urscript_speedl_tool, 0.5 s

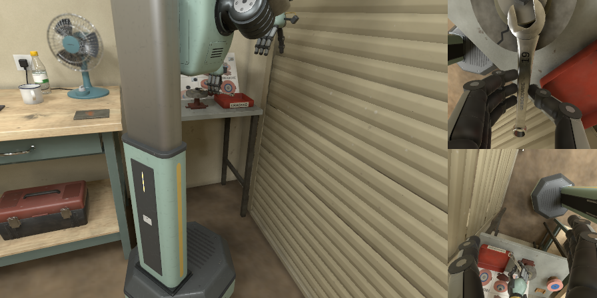R 203 110 1103, -1 100 -1, -69 -1 -73, 126, tips 0 -75 145, 23 74 147, 0 74 147, -23 74 147. L -23 363 1382, -3 100 -4, 42 4 91, 13, tips 0 17 144, 23 -14 146, 0 -14 146, -23 -13 146. Base. Camera 1326, 3 46 89, 100 -6 0

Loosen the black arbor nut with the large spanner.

speedl(in_tool([0.000, 0.000, 0.000, 0.00, 0.00, 0.00]), a=5) # right
rq_move(0) # right
set_thumb([0.000, 0.000, 0.000]) # right
set_index([0.000, 0.000, 0.000]) # right
set_middle([0.000, 0.000, 0.000]) # right
set_ring([0.000, 0.000, 0.000]) # right
speedl(in_tool([0.014, -0.004, 0.002, 0.00, 0.00, 0.00]), a=5) # left
rq_move(255) # left
set_thumb([0.000, 0.000, 0.000]) # left
set_index([0.000, 0.000, 0.000]) # left
set_middle([0.000, -0.003, 0.002]) # left
set_ring([0.000, 0.000, 0.000]) # left
set_base([0.000, 0.000, 0.000])
